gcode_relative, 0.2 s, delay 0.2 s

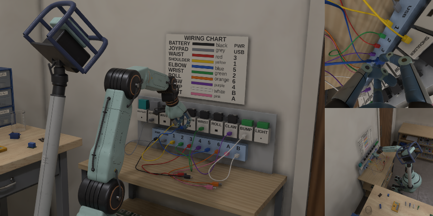R 581 32 176, 53 -3 -85, 85 -7 53, 20, tips 0 28 100, 13 2 142, -13 3 142. Base. Camera -942 -800 652, 83 51 -22, 53 -85 1

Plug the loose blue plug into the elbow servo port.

G91 G1 X3.0 Y-0.6 Z-1.4 A0.0 B0.0 C0.0 S5.7
